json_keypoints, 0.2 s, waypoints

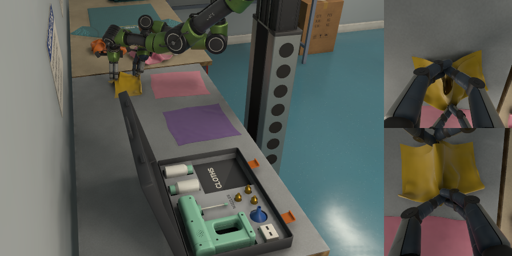R 459 -274 61, 35 -5 -94, 14 -98 10, 0, tips 0 -13 143, 12 -6 144, -12 -1 145. L 568 -253 61, 11 3 -99, -6 -100 -4, 0, tips 0 0 143, 12 0 147, -12 -12 145. Base. Camera 563 1454 884, -18 -81 -56, -98 22 0
{"right": {"points": [416.5, -268.0, 173.2, 457.1, -263.8, 59.8, 460.0, -283.5, 61.9], "thumb": [0.0, -13.1, 142.5], "index": [11.5, -6.4, 143.6], "middle": [-11.5, -1.0, 144.8]}, "left": {"points": [555.3, -257.0, 180.1, 567.3, -263.0, 60.4, 568.5, -243.1, 61.2], "thumb": [0.0, 0.0, 143.3], "index": [11.5, -0.4, 146.6], "middle": [-11.5, -12.0, 144.9]}, "base": [0.0, 0.0, 0.000]}

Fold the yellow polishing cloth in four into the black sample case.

{"right": {"points": [416.6, -268.4, 187.8, 457.2, -264.0, 74.5, 459.9, -283.7, 76.5], "thumb": [0.0, -9.7, 141.4], "index": [11.5, -9.3, 142.5], "middle": [-11.5, -4.9, 142.3]}, "left": {"points": [555.3, -258.3, 194.5, 567.4, -263.9, 74.9, 568.6, -243.9, 75.7], "thumb": [0.0, -7.6, 139.1], "index": [11.5, 9.0, 142.0], "middle": [-11.5, -8.7, 143.5]}}
